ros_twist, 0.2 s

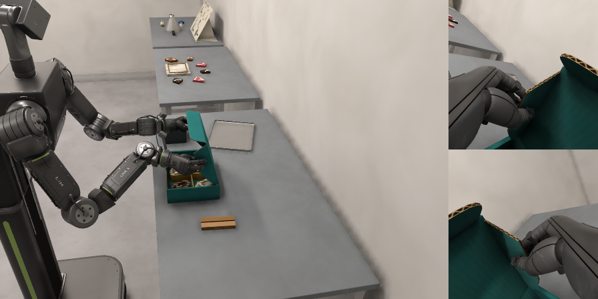R 601 -119 176, 90 33 -29, 36 -93 6, 0, tips 15 34 104, 19 47 106, 4 45 105, -8 36 47, -18 35 42. L 606 125 178, 90 -32 -31, -35 -94 -5, 0, tips 14 -34 103, 21 -46 106, 3 -44 104, -9 -36 47, -18 -35 43. Base. Camera 458 -1228 945, 17 83 -54, 98 -18 3

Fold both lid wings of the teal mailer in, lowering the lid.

right_twist: {linear: {x: -0.079, y: -0.003, z: -0.064}, angular: {x: -0.01, y: -0.16, z: 0.10}}
right_gripper: {position: 0.000}
right_thumb: {thumb_x: 0.000, thumb_y: 0.000, thumb_z: 0.000}
right_index: {index_x: -0.002, index_y: -0.012, index_z: -0.008}
right_middle: {middle_x: 0.000, middle_y: 0.000, middle_z: 0.000}
right_ring: {ring_x: 0.000, ring_y: 0.000, ring_z: 0.000}
right_little: {little_x: 0.000, little_y: 0.000, little_z: 0.000}
left_twist: {linear: {x: -0.086, y: 0.004, z: -0.069}, angular: {x: 0.03, y: -0.21, z: -0.09}}
left_gripper: {position: 0.000}
left_thumb: {thumb_x: 0.000, thumb_y: 0.000, thumb_z: 0.000}
left_index: {index_x: 0.000, index_y: 0.000, index_z: 0.000}
left_middle: {middle_x: 0.000, middle_y: 0.000, middle_z: 0.000}
left_ring: {ring_x: 0.000, ring_y: 0.000, ring_z: 0.000}
left_little: {little_x: 0.000, little_y: 0.000, little_z: 0.000}
cmd_vel: {linear: {x: 0.000, y: 0.000}, angular: {z: 0.00}}
